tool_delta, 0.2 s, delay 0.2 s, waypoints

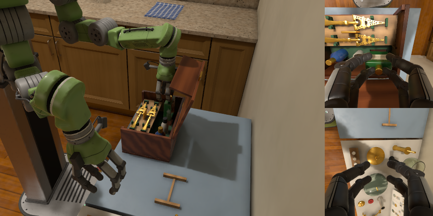R -117 541 408, 25 97 -6, 94 -26 -24, 35, tips 18 -25 147, 18 25 147, -18 25 147, -18 -25 147. L 36 629 908, 1 100 1, 28 -1 96, 28, tips 18 22 147, 18 -22 146, -18 -14 148, -18 15 149. Base. Camera 1570, 2 61 79, 100 -3 0

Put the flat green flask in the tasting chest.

R499500500500500500499t500500500i500500500m500500500r500500500 L497501512501500497500t500500500i500500500m500516494r500484494 B500500500
